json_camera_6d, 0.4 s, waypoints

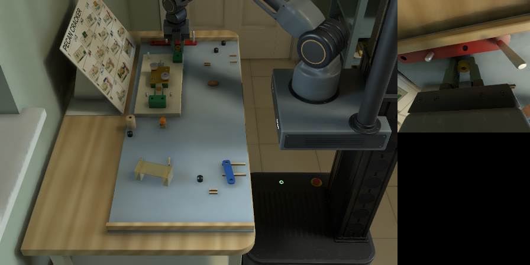R -80 -328 1767, 2 71 70, 100 -1 -2, 22. Base. Camera 1025, -2 -72 -70
{"arm": {"position": [-0.080, -0.328, 1.767], "rotation": [0.009, -0.702, 0.712, 1.000, -0.005, -0.018], "gripper": 0.022}, "base": [0.000, 0.000, 0.000]}

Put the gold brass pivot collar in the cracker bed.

{"arm": {"position": [-0.087, -0.345, 1.743], "rotation": [0.009, -0.702, 0.712, 1.000, -0.005, -0.018], "gripper": 0.000}, "base": [0.000, 0.000, 0.000]}
